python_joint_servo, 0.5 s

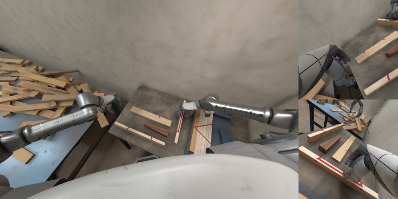R joints 10 73 -48 117 81 -34 -30, 419 -332 105, -9 6 -99, 48 88 1, 23, tips 15 31 134, 25 70 136, 6 71 136, -11 70 131. L joints 33 57 -64 123 34 -50 42, 527 157 186, -7 -6 -100, -79 61 2, 57, tips 13 -14 134, 25 -87 136, 7 -88 136, -11 -89 131. Torso joints 924. Base. Head -10 54. Camera 126 -14 804, 57 -10 -81, -18 -98 0
right.servo_j([0.182, 1.270, -0.837, 2.049, 1.405, -0.594, -0.523])
right.gripper.move(0.023)
right.move_thumb(0.015, 0.031, 0.134)
right.move_index(0.025, 0.070, 0.136)
right.move_middle(0.006, 0.071, 0.136)
right.move_ring(-0.011, 0.070, 0.131)
left.servo_j([0.584, 0.992, -1.115, 2.144, 0.598, -0.878, 0.732])
left.gripper.move(0.057)
left.move_thumb(0.013, -0.014, 0.134)
left.move_index(0.025, -0.087, 0.136)
left.move_middle(0.007, -0.088, 0.136)
left.move_ring(-0.011, -0.089, 0.131)
torso.move(0.924)
base.move(0.000, 0.000, 0.000)
head.move(-0.180, 0.950)

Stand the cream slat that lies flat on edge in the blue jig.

right.servo_j([0.183, 1.272, -0.836, 2.048, 1.414, -0.594, -0.528])
right.move_index(0.025, 0.071, 0.136)
right.move_middle(0.006, 0.070, 0.136)
left.servo_j([0.591, 0.619, -1.188, 1.947, 0.357, -1.018, 0.862])
left.move_thumb(0.012, -0.014, 0.134)
left.move_index(0.025, -0.088, 0.136)
left.move_ring(-0.011, -0.088, 0.131)
